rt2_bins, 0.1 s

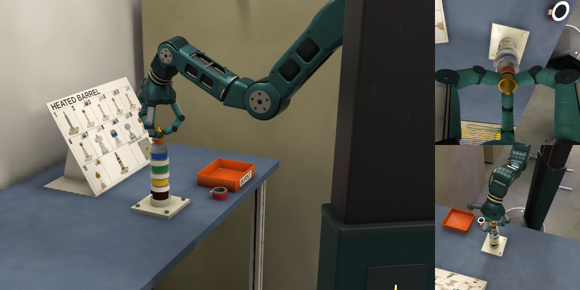R 393 424 209, 0 0 -100, -77 -64 0, 24, tips 0 -21 136, 18 10 136, -17 10 136. Base. Camera -1011 436 652, 94 -11 -32, -12 -99 0

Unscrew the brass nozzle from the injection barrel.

0 128 128 127 129 128 87 207 128 126 128 128 128 128 128 128 128 128 128 128
